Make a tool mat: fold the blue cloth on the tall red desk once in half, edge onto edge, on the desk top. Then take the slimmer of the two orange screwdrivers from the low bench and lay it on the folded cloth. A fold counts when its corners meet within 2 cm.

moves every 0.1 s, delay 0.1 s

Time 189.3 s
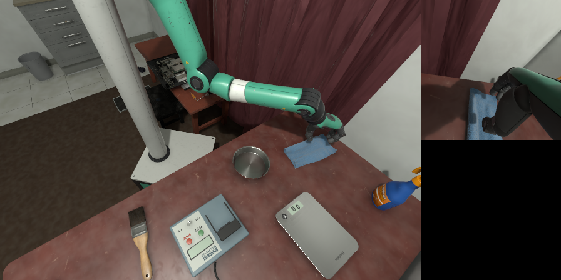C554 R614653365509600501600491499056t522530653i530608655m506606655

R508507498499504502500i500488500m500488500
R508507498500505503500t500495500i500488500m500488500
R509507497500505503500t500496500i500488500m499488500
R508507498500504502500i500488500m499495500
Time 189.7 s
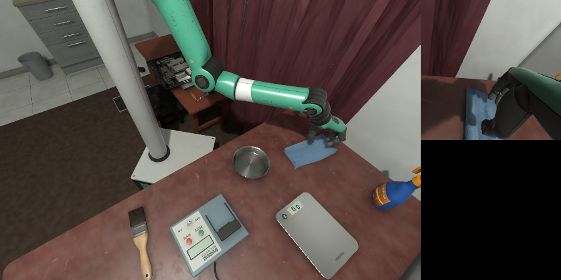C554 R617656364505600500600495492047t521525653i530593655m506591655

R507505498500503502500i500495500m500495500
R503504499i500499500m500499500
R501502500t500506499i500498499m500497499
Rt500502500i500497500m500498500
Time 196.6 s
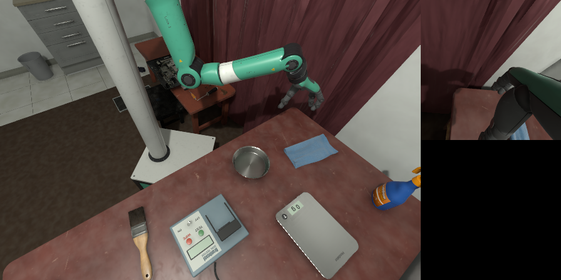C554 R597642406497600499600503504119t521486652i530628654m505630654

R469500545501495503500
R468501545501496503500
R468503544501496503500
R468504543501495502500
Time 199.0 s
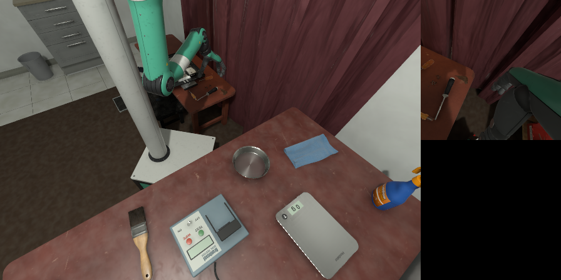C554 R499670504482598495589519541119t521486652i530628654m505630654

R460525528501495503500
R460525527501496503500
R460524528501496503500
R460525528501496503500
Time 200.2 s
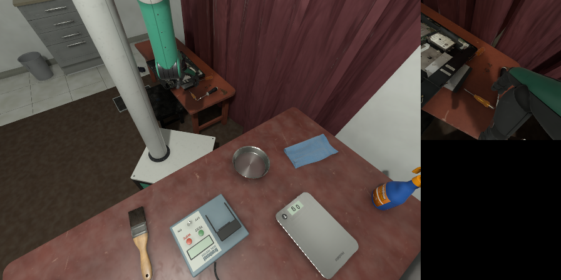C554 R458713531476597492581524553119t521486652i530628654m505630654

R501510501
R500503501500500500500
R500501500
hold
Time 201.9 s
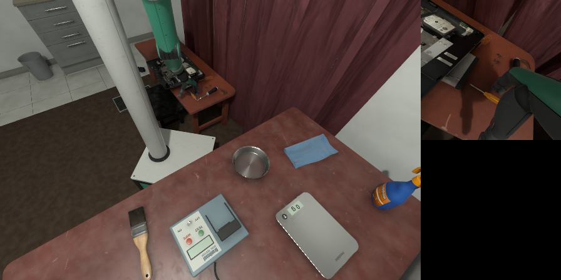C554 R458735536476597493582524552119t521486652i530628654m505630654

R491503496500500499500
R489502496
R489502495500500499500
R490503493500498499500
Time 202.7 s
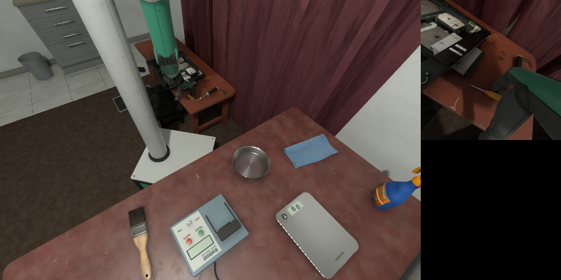C554 R451736530480598492578521558119t521486652i530628654m506630654

R500503488501491498500
R500502488501490499500
R500502488500490499500
R501503488500490498500
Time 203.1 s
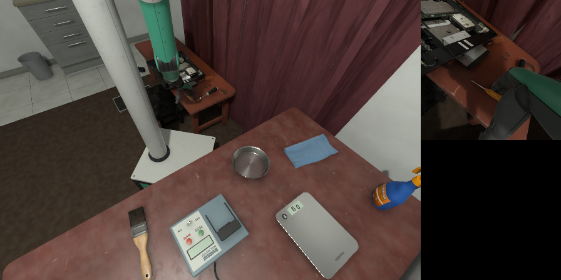C554 R451737524484598490569518570119t521486652i530628654m506630654

R501503488501490498500
R501503488501491498500
R502503488501491498500
R501502489501490499500
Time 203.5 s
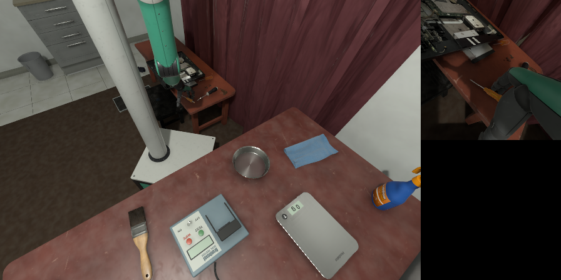C554 R452737519489599489559515580119t521486652i530628654m506630654

R501503488500491499500
R500503489501494498500
R498503488502497498500
R497502489502498498500
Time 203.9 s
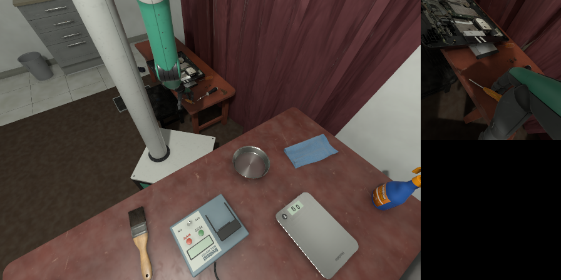C554 R452738514493599489549513586119t521486652i530628654m505630654

R497503491
R498503495501500500500
hold
hold
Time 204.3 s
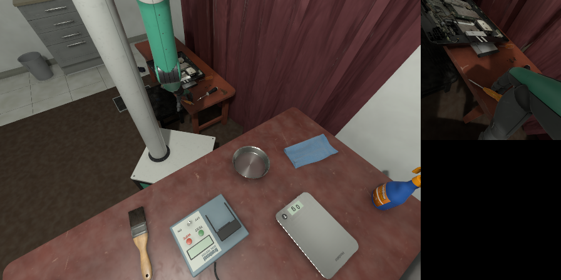C554 R451738511495599491548510587119t521486652i530628654m506630654

hold
R500497501
R502492503
R508487508501500499500
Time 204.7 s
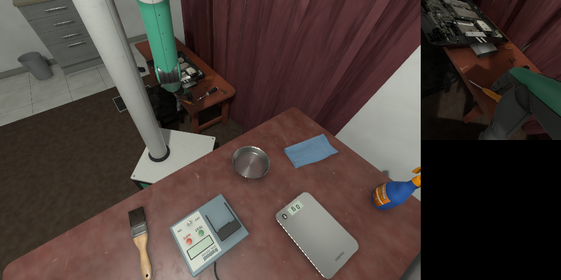C554 R452737511494599491549510587119t521486652i530628654m505630654

R513484513504500499500
R518487514506499500500
R520491513507499500500
R516494511506500499500
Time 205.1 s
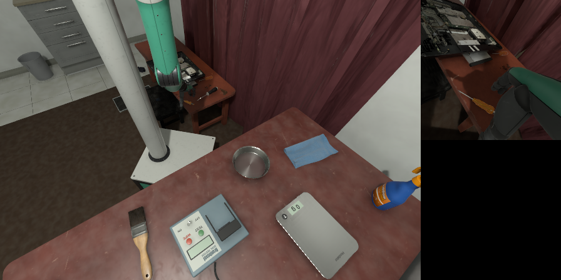C554 R458731516495600497548505588119t521486652i530628654m505630654

R510497507504500499500
R505500503
hold
hold
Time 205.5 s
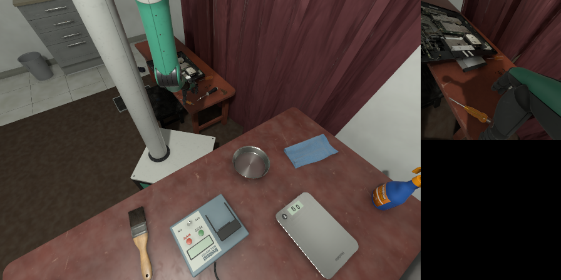C554 R462729519495600502548500588119t521486652i530628654m505630654

hold
Rm500499500
Ri497502499m500481499
Ri494502499m501444482
Ri493501499m502435458
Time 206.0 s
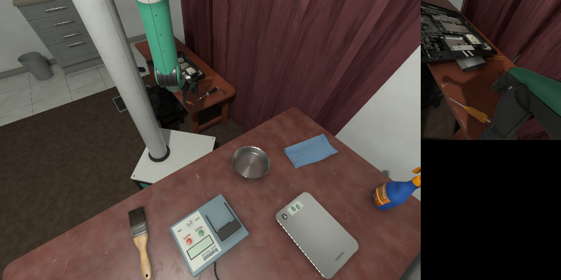C554 R462729519496600502548500588119t521486652i529628654m506625654

Ri495501499m503451444
Rm502479459
Rm501494481
Rm500499494
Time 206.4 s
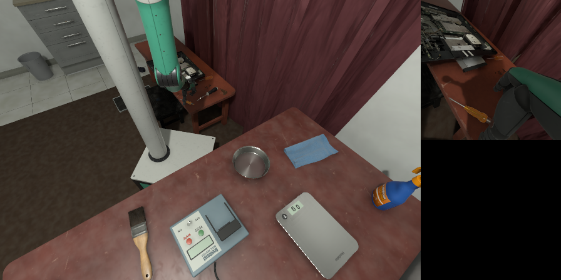C554 R462729519496600502548500588086t521486652i522628653m508556599

hold
Rt500506501i499494501
R499503501t500511501i499489501
R499505501t500512501i500488500
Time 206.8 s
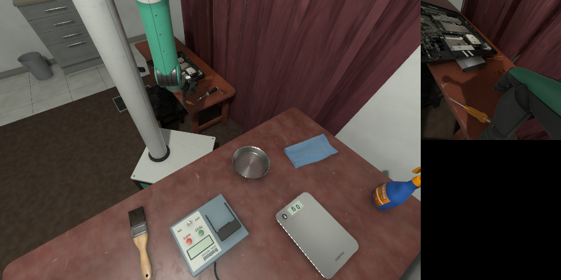C554 R462729519496600502548500588082t521487652i522625654m508555593

R499505501500500499500t500513500i500492499
R499505501t500513500i500492499
R499506500t500512500i500489496
R499506500499500499500t501511495i501488491
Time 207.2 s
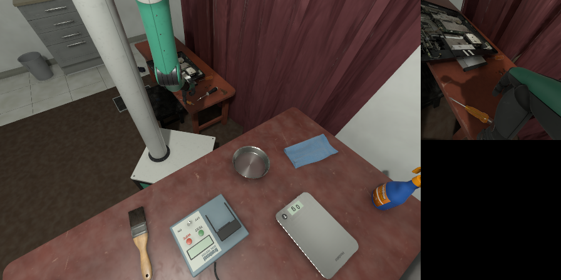C554 R462731520496600502548500588058t521504653i521611655m508555593

R498506501t502512487i503487484
R498506501t502510484i503489485
R499506501t501507486i502491490
R499506500500500499500t501508492i501497497
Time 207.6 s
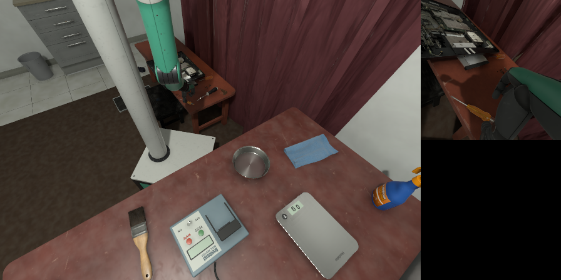C554 R461733520497600501548500588033t524520641i524592639m508555593

R499505501t500506496i500498499
R499506500499500499500t500503498
R499506501
R499506501
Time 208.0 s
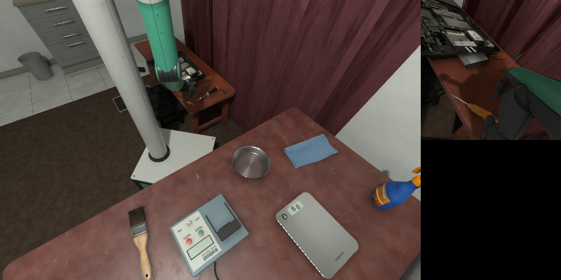C554 R461735520499600501548500588024t524527633i525588635m508555593

R499506501500500499500t500501500
R499506500
R499506500
R500506501
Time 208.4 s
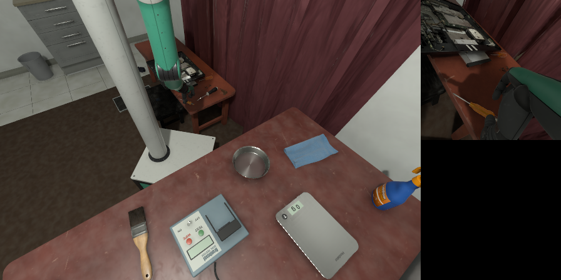C554 R460737520500600500548500588023t524528633i525588635m508555593

R500506501499500500500
R500506501
R499507500
R499506500
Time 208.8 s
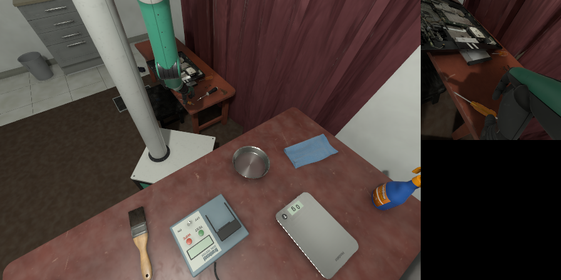C554 R460739520500600500548500588022t524529633i525588635m508555593

R500506500
R500506501
R500507500
R500507500
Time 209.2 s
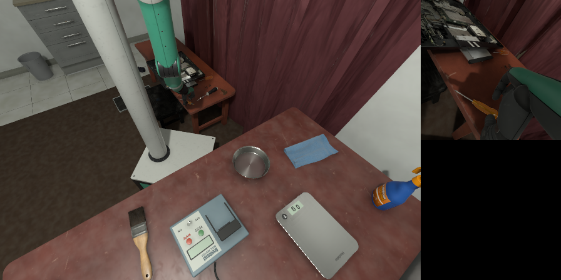C554 R460741520500600500548500588022t524528633i525588635m508555593

R500506500
R500506501
R500507500
R500507500
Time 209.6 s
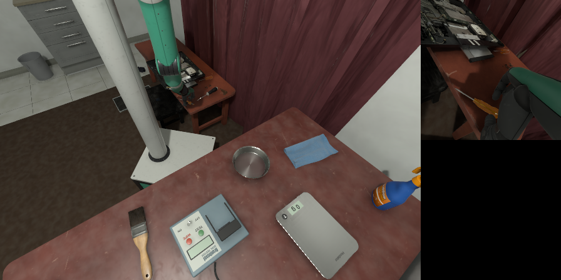C554 R460742520500600500548500588022t524528633i525588635m508555593

R500507500
R499507501
R500507500
R500506500
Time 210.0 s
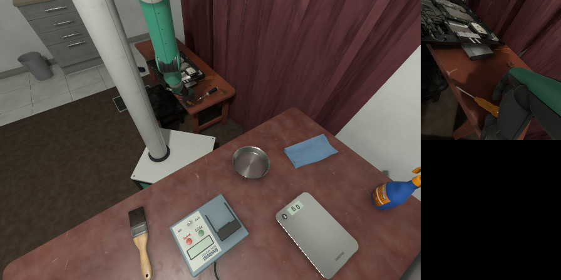C554 R460745520500600500548500588022t524528633i525588635m508555593

R500506501
hold
hold
hold
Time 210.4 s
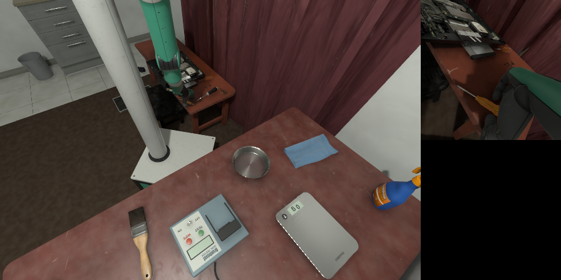C554 R460746520500600500548500588022t524528633i525588635m508555593

hold
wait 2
R500505501
hold
hold
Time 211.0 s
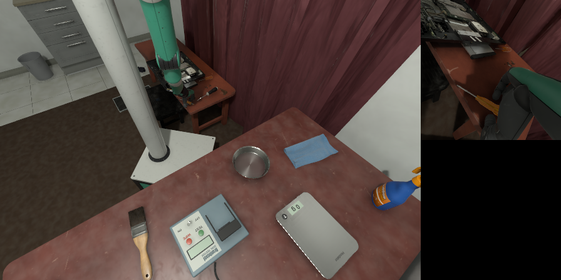C554 R460746521500600500548500588022t524528633i525587634m508555593

Ri500501501
hold
Rt500502500i500499501
Rt500505500i500496501
hold
R500504499500500500500i500496500
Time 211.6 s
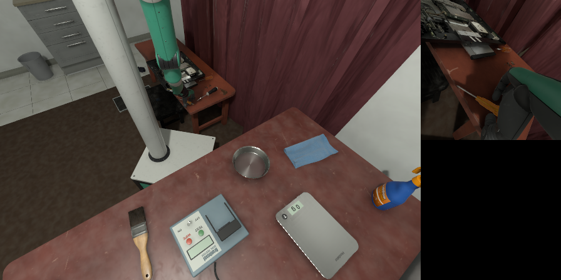C554 R460746521500600500548500588018t524531633i525585635m508555593

Rt500502500i500496500
Ri500496500
Rt500502500i500496501
Rt500503500i500496501
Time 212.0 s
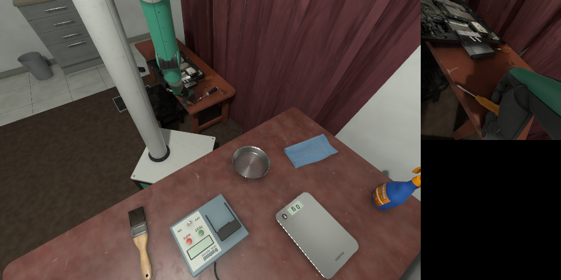C554 R460746520500600500548500588013t524534633i526581635m508555593

Rt500503500i500496501
Rt500503500i501496500
Rt500503500i501495500
Rt500499500i500499500
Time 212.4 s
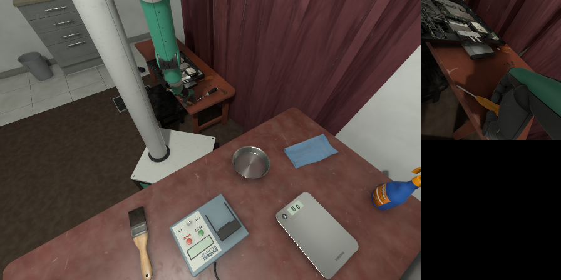C554 R460746521500600500548500588008t524537633i527577635m508555593

Rt500501499i500498499m500500498
Rt500504497i500497498m500499496
Rt501505498
Rt501506498i501495499m500500496
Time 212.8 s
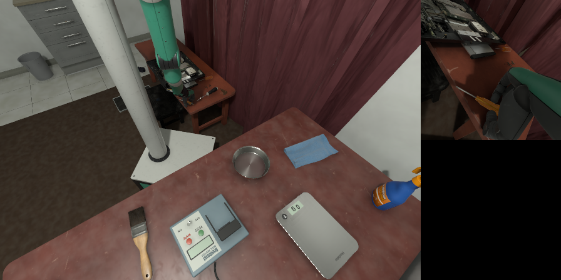C554 R460746520500600500548500588007t524538632i527576634m508554590

Rt501505499m500500496
Rm500500496
Rm500500496
R500503501m500500496
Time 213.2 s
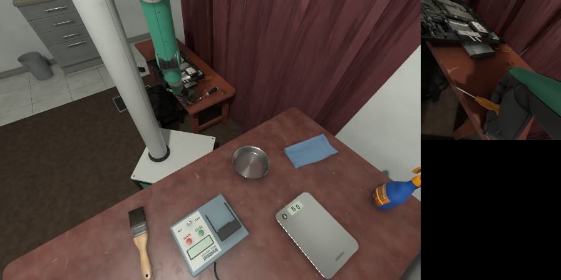C554 R460746520500600500548500588006t524538633i527575635m508554585

R500499500
R500494500m500500496
R500485499
R500475499
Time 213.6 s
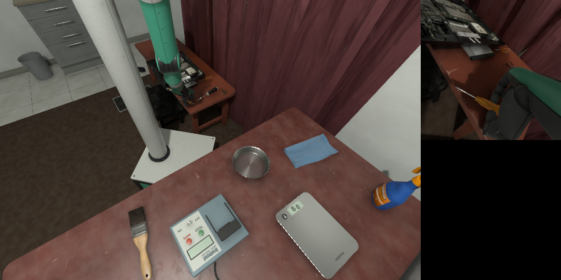C554 R460743520500600500548500588006t524538633i527575635m508554580

R500465498m500502499
R500458499
R501453498
R504450497
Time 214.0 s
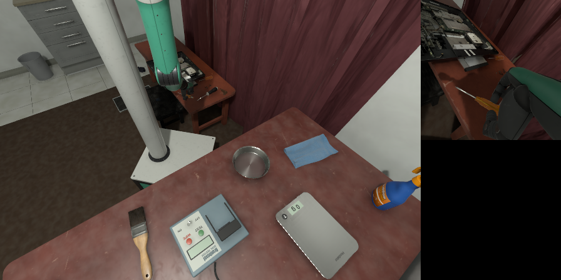C554 R460726520500600500548500588007t524538633i527575635m508556579

R511450493500503500500
R519453489500507500500
R527458484500511500500
R534464481500515500500
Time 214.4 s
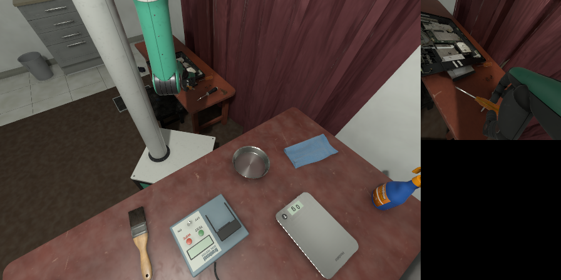C554 R466704516499600500554500584007t524538633i527575635m508556579

R538469478500517499500
R540471477499518499500
R541472476499518499500
R541473476500518499500
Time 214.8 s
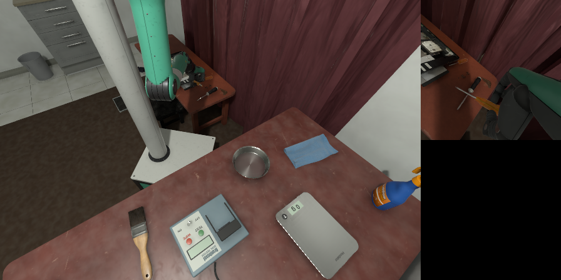C554 R483690506498600500573501568007t524538633i527575635m508556579

R541473476500518499500
R541473476499518499500
R541473476499518499500
R541472476499518499500
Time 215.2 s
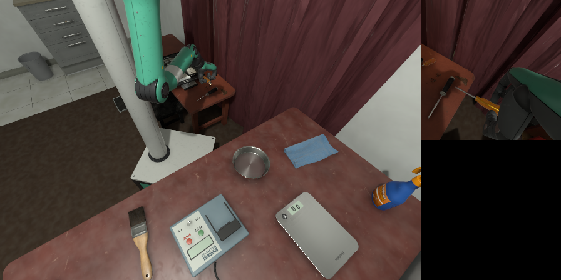C554 R500677495497600501588502547007t524538633i527575635m508556579

R542473475499518499500
R542474474499518499500
R541475473499518499500
R540476472499518499500
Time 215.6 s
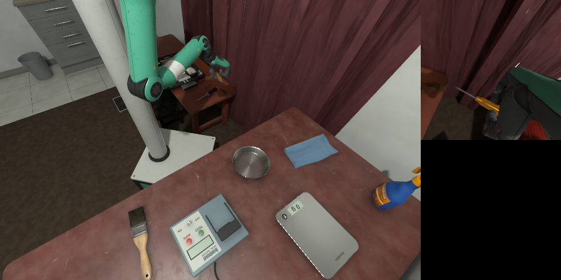C554 R518665484497600502597502523007t524538633i527575635m508556579

R541477470499518499500
R541478468499518499500
R540480466499518499500
R539481465499518499500
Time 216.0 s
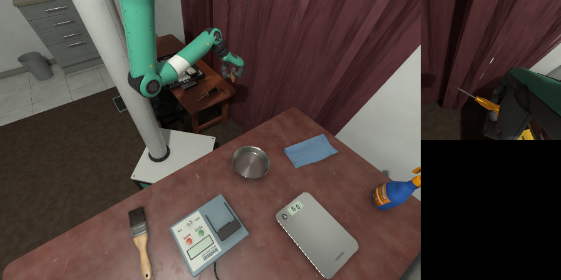C554 R535654471497600503600503497007t524538633i527575635m508556579

R539483464499518500500
R539484463499518500500
R538487461498518499500
R537488459498518499500
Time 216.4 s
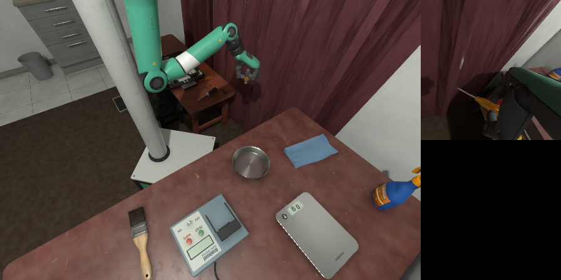C554 R551646455497600504596504471007t524538633i527575635m508556579

R536490458499518500500
R535492456499518500500
R534494455498518499500
R533496454498518499500
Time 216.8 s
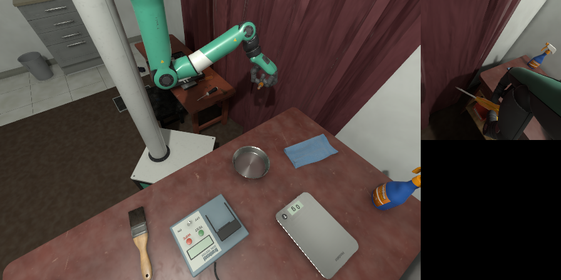C554 R566642436497600505585505447007t524538633i527575635m508556579

R532498453499518500500
R531499453499518500500
R529501452498518500500
R528502452498518500500
